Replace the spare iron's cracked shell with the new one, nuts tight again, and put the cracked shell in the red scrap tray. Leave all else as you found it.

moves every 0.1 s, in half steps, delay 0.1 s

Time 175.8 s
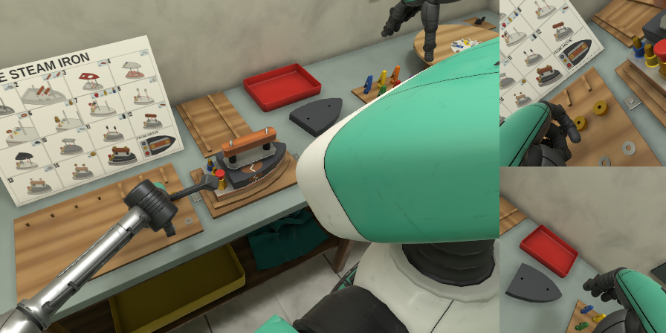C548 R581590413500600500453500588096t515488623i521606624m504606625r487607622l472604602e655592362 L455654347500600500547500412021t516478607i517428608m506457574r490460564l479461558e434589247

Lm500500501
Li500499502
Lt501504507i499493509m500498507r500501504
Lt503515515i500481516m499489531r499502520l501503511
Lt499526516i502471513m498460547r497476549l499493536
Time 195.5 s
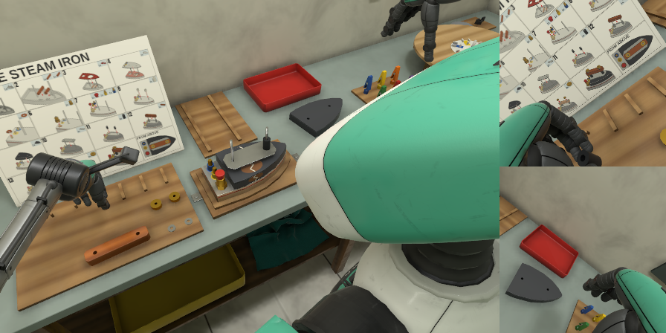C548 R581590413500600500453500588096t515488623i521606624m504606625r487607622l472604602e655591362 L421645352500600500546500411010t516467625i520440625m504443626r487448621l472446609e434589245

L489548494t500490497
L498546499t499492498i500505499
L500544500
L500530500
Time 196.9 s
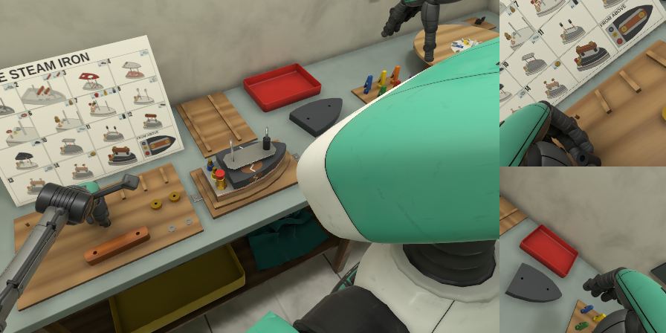C548 R581590413500600500453500588096t515488623i521606624m504606625r487607622l472604602e655591362 L419657352500600500546500411011t515468625i521440626m504443626r487448621l472446609e434593246

Lt500502500i500499500m500498500r500498500l500498500
Lt500502500i500498500m500498500r500497500l500497500
Lt500502500i500497500m500497500r500497500l500497500
Lt500505500i500494500m500493500r500493500l500493500
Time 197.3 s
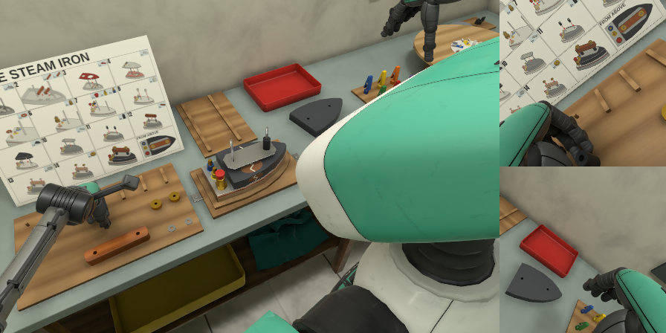C548 R581590413500600500453500588096t515488623i521606624m504606625r487607622l472604602e655591362 L419658352500600500546500411016t515470625i521438626m504440626r487445621l472443609e434593246

Lt500509500i500490500m500488500r500486500l500486500
Lr500488500
Lt500504500r500489500l500490500
Ll501494500
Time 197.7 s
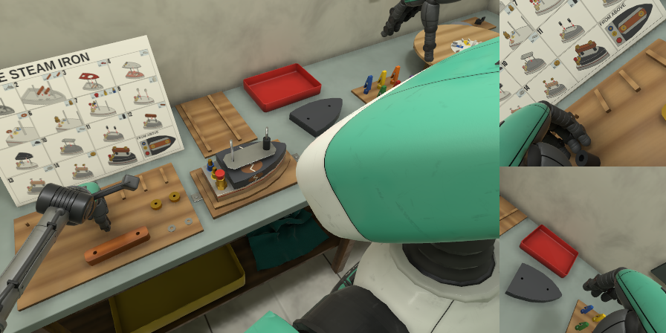C548 R581590413500600500453500588096t515488623i521606624m504606625r487607622l472604602e655591362 L419658352500600500546500411034t515478625i521429626m504429626r487431621l472429609e434593246

Lm500500499
hold
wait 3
L501476498
L503450499
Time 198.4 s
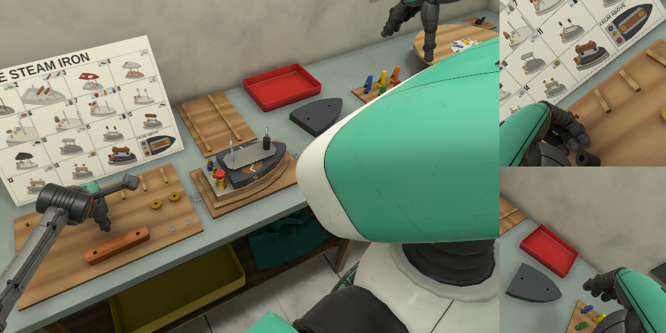C548 R581590413500600500453500588096t515488623i521606624m504606625r487607622l472604602e655591362 L419657351500600500546500411034t515478625i521428626m504429625r487428621l473426609e434593246

L513428505e501476496
L528424512e501470509
L555434525e500472523
L576448537i500501500l500501500e500478538
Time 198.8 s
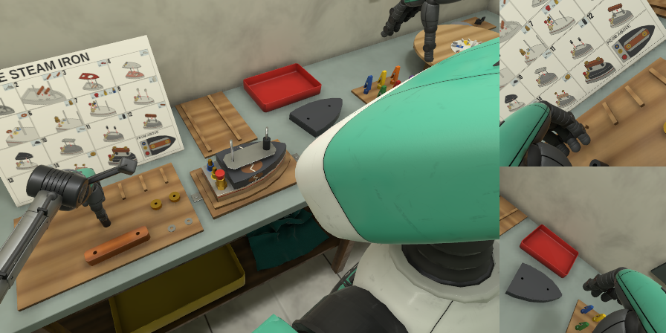C548 R581590413500600500453500588096t515488623i521606624m504606625r487607622l472604602e655591362 L423644353500600500546500411034t515478625i521428626m504429625r487428621l473426609e434588247

L589458541e500480549
L591458542e503472552
L593458543
L593460543
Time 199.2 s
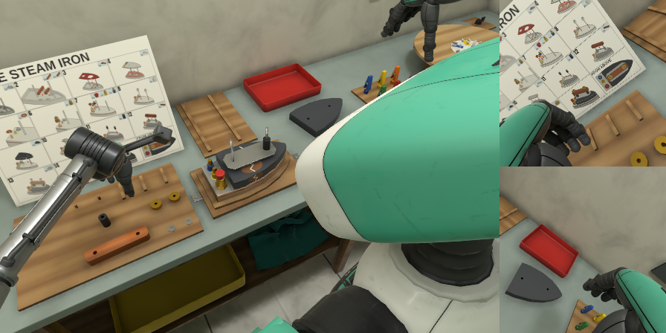C548 R581590413500600500453500588096t515488623i521606624m504606625r487607622l472604602e655591362 L441635361499600500546500411034t515478625i521429626m504429625r487428621l473426609e435583257

L593460543
L591460542t500499500r500501500
L591460542501500498500e523468569
L593462543e527462569
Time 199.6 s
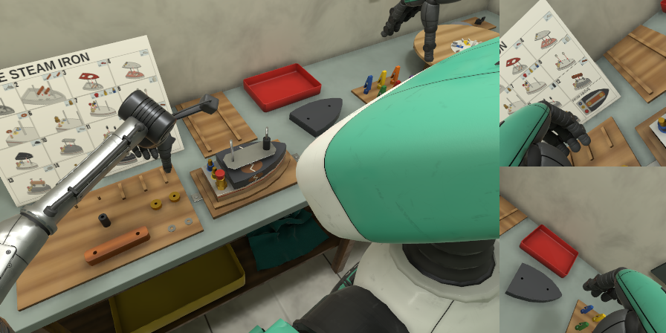C548 R581590413500600500453500588096t515488623i521606624m504606625r487607622l472604602e655591362 L463626371500600500546500411033t515477625i521429626m504429625r487429621l473427609e438577271

L593464543
L595470543
L597482544
L599492545e552480577
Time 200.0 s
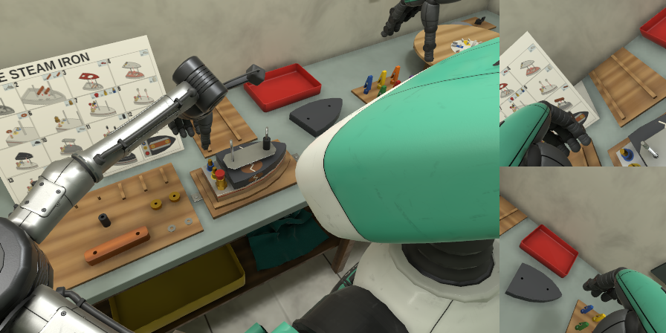C548 R581590413500600500453500588096t515488623i521606624m504606625r487607622l472604602e655592362 L480620379500600500546500411033t515477625i521429626m504429625r487429621l473427609e446572286

L599498545
L597498544
L594502541
L586506538
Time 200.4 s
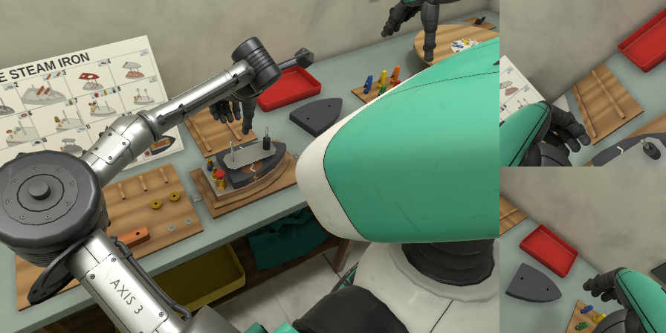C548 R581590413500600500453500588096t515488623i521606624m504606625r487607622l472604602e655592362 L502620389500600499546500411033t515477625i521429626m504429625r487429621l473427609e458570301

L559520527e541504540
L528532512e519506519
L506526502
hold
